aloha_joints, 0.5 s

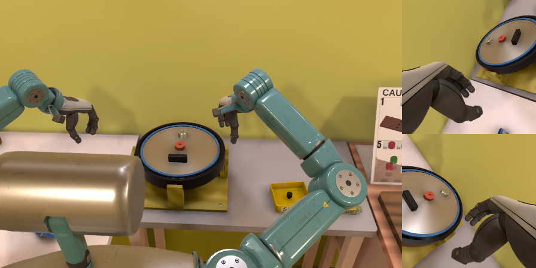R joints 109 62 -66 100 80 -86 30, 565 -324 199, 0 1 -100, 99 13 0, 60, tips 15 9 124, 24 84 125, 7 84 125. L joints 116 27 -78 82 89 -74 17, 604 67 199, 0 0 -100, -76 65 0, 30, tips 15 -24 124, 21 -70 125, 4 -70 125. Torso joints 204. Base. Camera -269 -150 861, 78 -9 -62, -12 -99 -1
[2.025, 0.472, -1.363, 1.435, 1.550, -1.287, 0.299, 0.32, 0.015, -0.024, 0.124, 0.021, -0.070, 0.125, 0.004, -0.070, 0.125, 1.908, 1.078, -1.158, 1.752, 1.391, -1.507, 0.520, 0.62, 0.015, 0.009, 0.124, 0.024, 0.084, 0.125, 0.007, 0.084, 0.125, 0.204, 0.000, 0.000, 0.000]

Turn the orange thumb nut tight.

[2.026, 0.472, -1.363, 1.435, 1.549, -1.287, 0.299, 0.32, 0.015, -0.024, 0.124, 0.021, -0.070, 0.126, 0.005, -0.070, 0.125, 1.916, 1.136, -1.131, 1.742, 1.427, -1.529, 0.456, 0.62, 0.014, 0.009, 0.124, 0.024, 0.085, 0.126, 0.007, 0.085, 0.126, 0.204, 0.000, 0.000, 0.000]
